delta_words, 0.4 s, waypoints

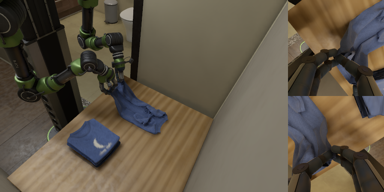R -132 750 713, 4 100 -2, -89 3 -45, 0, tips 0 -15 144, 12 -1 144, -12 -1 146. L -75 749 819, 4 100 -3, 39 -4 -92, 0, tips 0 6 145, 12 -5 147, -12 2 146. Base. Camera 903, 7 73 68, 100 -9 0

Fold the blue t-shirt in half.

R right 54 up 32 near 31 tipaway 1 tipleft 1t500514494i500490495m500487493 L right 54 up 32 near 31 tipaway 1 tipleft 1t500482491i500515493m500512493 B500500500
